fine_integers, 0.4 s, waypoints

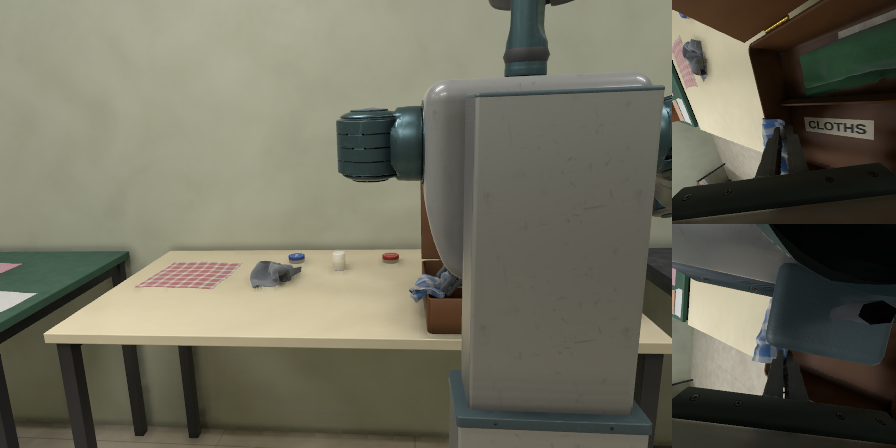R 400 81 97, 7 61 -79, 2 -79 -61, 4. L 489 82 97, -7 62 -78, -3 -79 -62, 10. Base. Camera -782 184 535, 97 13 -23, 13 -99 -4
39970,8120,9699,-24778,29,-984,354,48911,8174,9682,-24734,91,963,965,0,0,0

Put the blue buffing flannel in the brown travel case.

40013,6850,7252,-24792,24,-995,372,48929,6823,7184,-24775,108,923,696,2,-13,-2
